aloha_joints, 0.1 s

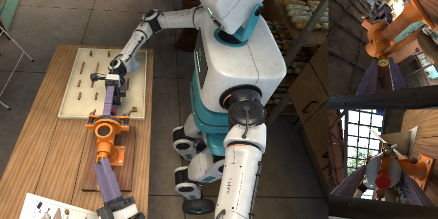R joints 63 31 -88 94 -4 26 -22, 444 134 159, 2 100 0, 0 0 -100, 88. L joints 71 73 -119 83 38 83 -91, 447 290 159, 37 -87 33, 64 -2 -77, 27. Torso joints 356. Base. Camera 306 577 835, -6 -59 -80, -100 2 6
[1.240, 1.276, -2.076, 1.440, 0.663, 1.454, -1.594, 0.21, 1.107, 0.537, -1.530, 1.641, -0.063, 0.453, -0.385, 0.69, 0.356, 0.000, 0.000, 0.000]

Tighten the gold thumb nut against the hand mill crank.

[1.239, 1.279, -2.075, 1.445, 0.664, 1.450, -1.598, 0.30, 1.109, 0.538, -1.533, 1.642, -0.063, 0.452, -0.382, 0.61, 0.356, 0.000, 0.000, 0.000]
